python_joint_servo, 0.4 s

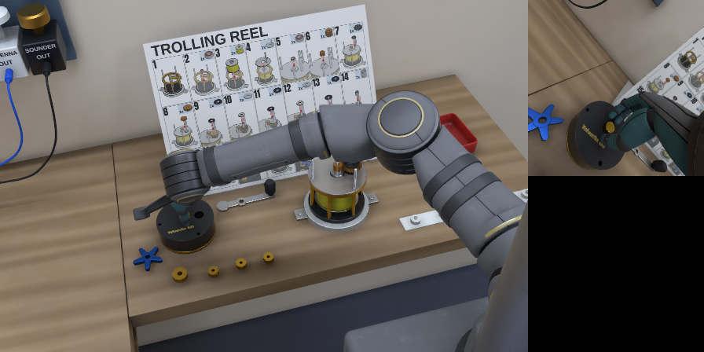R joints -8 77 68 76 -110 67 90, 508 369 874, 0 0 -100, 100 4 0, 27, tips 12 20 104, 21 59 105, 5 59 105. Torso joints 579. Base. Camera -220 350 1658, 70 -13 -70, -23 -97 -6
arm.servo_j([-0.132, 1.341, 1.180, 1.328, -1.920, 1.174, 1.562])
arm.gripper.move(0.027)
arm.move_thumb(0.012, 0.020, 0.104)
arm.move_index(0.021, 0.059, 0.105)
arm.move_middle(0.005, 0.059, 0.105)
torso.move(0.579)
base.move(0.000, 0.000, 0.000)

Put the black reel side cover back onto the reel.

arm.servo_j([-0.132, 1.346, 1.174, 1.330, -1.925, 1.168, 1.570])
arm.gripper.move(0.014)
arm.move_thumb(0.013, 0.029, 0.104)
arm.move_index(0.020, 0.050, 0.105)
arm.move_middle(0.005, 0.051, 0.105)
